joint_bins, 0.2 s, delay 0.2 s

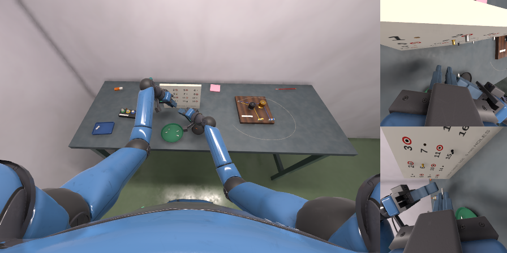R joints -18 15 84 43 -42 25, 647 74 100, 63 68 -36, 0 -47 -88, 4. L joints 1 36 72 28 -92 -11, 692 123 108, 24 -46 -85, -31 -87 38, 14. Torso joints 695. Camera 102 3 759, 55 2 -83, 3 -100 0

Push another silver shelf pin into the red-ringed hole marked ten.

126 136 117 128 131 127 0 130 119 139 127 121 97 37 128
